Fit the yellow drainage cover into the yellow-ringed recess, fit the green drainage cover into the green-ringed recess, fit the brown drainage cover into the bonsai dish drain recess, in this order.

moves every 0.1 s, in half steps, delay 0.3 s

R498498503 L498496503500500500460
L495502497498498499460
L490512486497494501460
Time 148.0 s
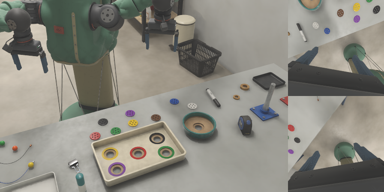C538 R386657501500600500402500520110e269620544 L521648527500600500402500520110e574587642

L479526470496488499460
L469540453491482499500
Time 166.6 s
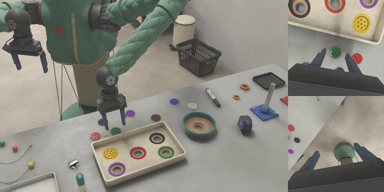C538 R386657501500600500402500520110e269620544 L472705464510597477408500461062e545587553

hold
hold
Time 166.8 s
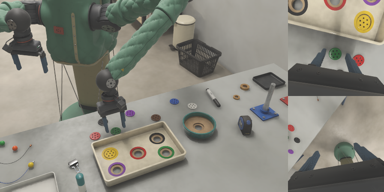C538 R386657501500600500402500520110e269620544 L472708463510597476408500461062e545588552

hold
L499496502498500499477
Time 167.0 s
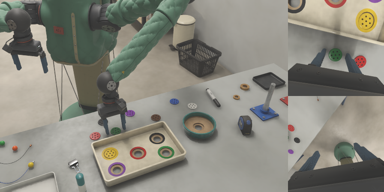C538 R386657501500600500402500520110e269620544 L472710463510597476408500461062e545589551

hold
hold
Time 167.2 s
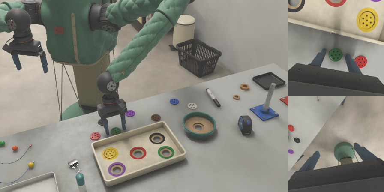C538 R386657501500600500402500520110e269620544 L472710464510597476408499461062e545589551

hold
hold
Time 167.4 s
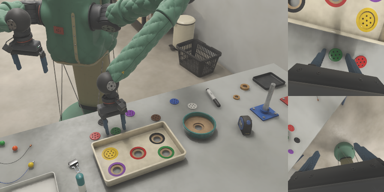C538 R386657501500600500402500520110e269620544 L472710463510596476408500461056e545589551

hold
hold
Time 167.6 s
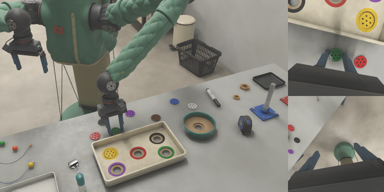C538 R386657501500600500402500520110e269620544 L472710463510596476408500461044e545589551

hold
L499480502e500508493
L502462501
L509434497
L521418490
L546422473
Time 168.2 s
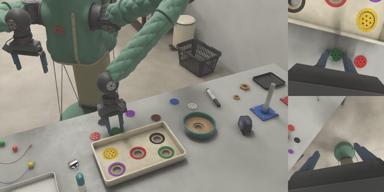C538 R386657501500600500402500520110e269620544 L472710463510596476408500461044e545589551

L571444458
L587470447
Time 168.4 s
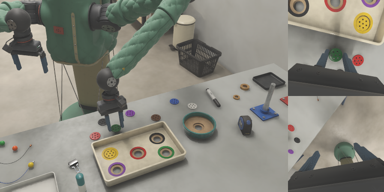C538 R386657501500600500402500520110e269620544 L473704463510596476408500461044e547588554

L592488443
L593496442
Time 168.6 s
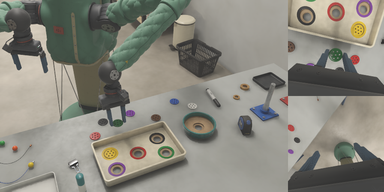C538 R386657501500600500402500520110e269620544 L477696461510596475408499461044e550587558

L594496444
L595494443
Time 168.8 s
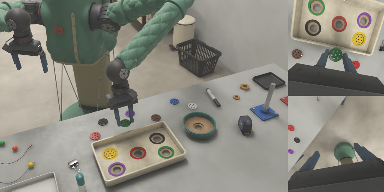C538 R386657501500600500402500520110e269620544 L486692455510597476408499461044e553590560

L594496444
L589500448
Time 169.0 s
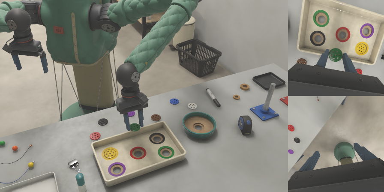C538 R386657501500600500402500520110e269620544 L495693449509597476408499461044e555593561

L578506453
L556510465
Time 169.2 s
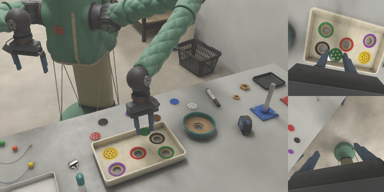C538 R386657501500600500402500520110e269620544 L505692442510597476408499461044e557596561

L532514480
L513508494
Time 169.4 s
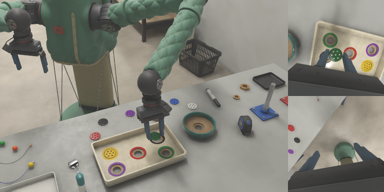C538 R386657501500600500402500520110e269620544 L515693437510597476408499461044e558598560

hold
hold
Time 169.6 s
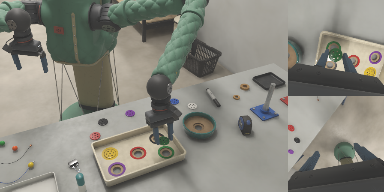C538 R386657501500600500402500520110e269620544 L521694432510597476408499461044e558600559

hold
L498510503
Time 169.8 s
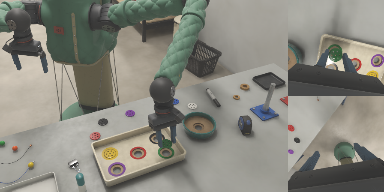C538 R386657501500600500402500520110e268620544 L523696431510597476408500461044e559601559

L498524503
L498538503
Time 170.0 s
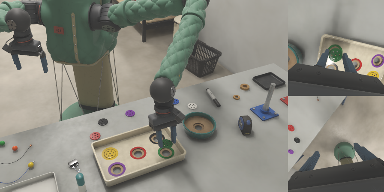C538 R386657501500600500402500520110e269620544 L523696431510596476408500461044e559601559

L498540503
L498532503
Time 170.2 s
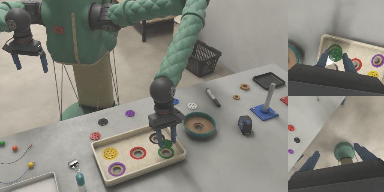C538 R386657501500600500402500520110e269620544 L523697431510596476408500461044e559602558

L499518502
L501508503
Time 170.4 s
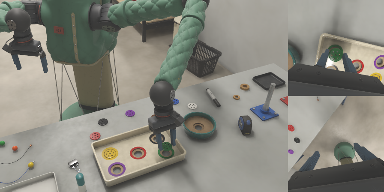C538 R386657501500600500402500520110e269620544 L523701431510596476408500460044e558603557

L499506504
hold
